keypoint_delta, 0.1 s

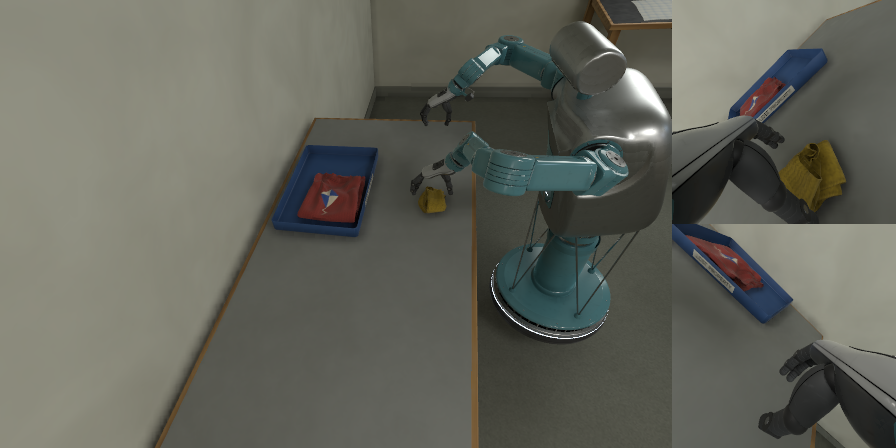R 290 865 1335, 0 100 -1, -97 0 23, 61, tips 15 9 124, 21 85 125, 4 84 125. L 219 907 992, 0 100 0, 97 0 -22, 96, tips 15 12 123, 21 -104 125, 4 -106 125. Base. Camera 962, -9 72 69, 99 12 0

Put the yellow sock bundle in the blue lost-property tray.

R500500500504500499496500501t500500500i500500500m500500500 L500502500t500500500i500498499m500501500 B500500500
